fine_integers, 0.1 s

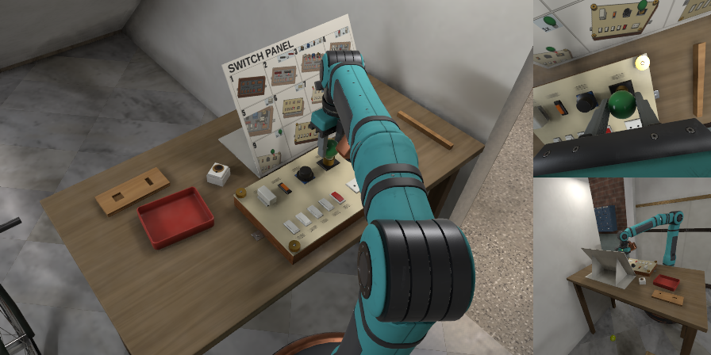R 380 -383 931, -1 0 -100, -28 -96 0, 43. Base. Camera -13 387 1710, 42 -55 -72, -78 -62 2
38004,-38310,93099,31067,-4508,-76,4284,0,0,0

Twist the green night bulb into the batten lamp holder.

38008,-38277,93074,31047,-4722,-82,5793,4,13,0
